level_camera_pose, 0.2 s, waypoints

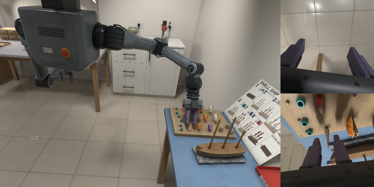R 315 590 721, -1 88 -47, 100 0 -2, 29. L -621 720 1369, 0 100 0, -97 0 25, 94. Base. Camera 1430, 3 51 86, 100 -6 0
R579648430499588453600500498029 L345680592500600500403500525094 B500500500

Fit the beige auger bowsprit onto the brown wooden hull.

R579651429498588453600500497029
